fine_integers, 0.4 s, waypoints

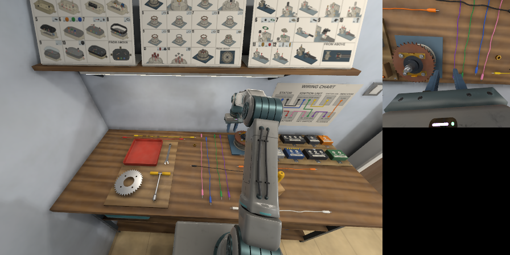R 686 -83 157, 0 0 -100, -12 99 0, 33. Base. Head 2 41. Camera 7 153 761, 75 3 -66, 4 -100 0
68617,-8319,15662,1889,-31352,-28,3309,0,0,0,399,7190

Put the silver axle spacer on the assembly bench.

69042,-18461,15619,-403,-31401,6,3309,-4,0,-2,401,7188
